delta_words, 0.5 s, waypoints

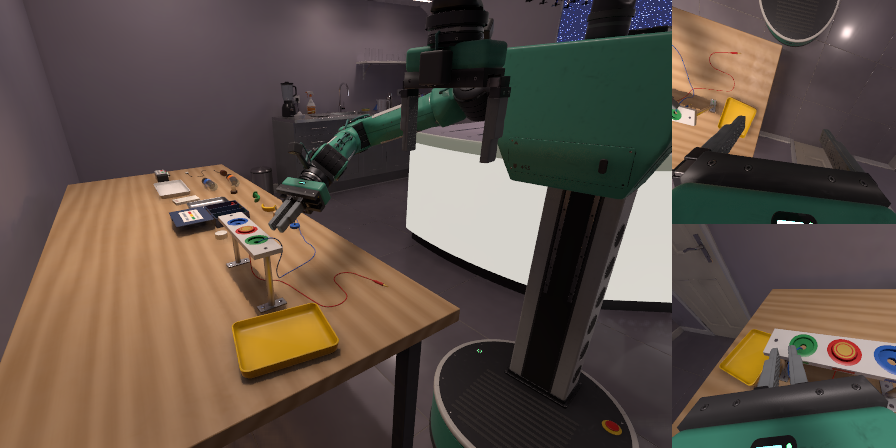R -127 267 666, -51 46 -73, -82 0 57, 13. L 143 79 461, 0 100 0, 64 0 -77, 110. Camera 432, -1 37 93, 100 3 0

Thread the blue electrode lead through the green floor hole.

R right 19 down 52 near 15 tipnear 15 tipleft 10 open 4 L right 0 tipaway 0
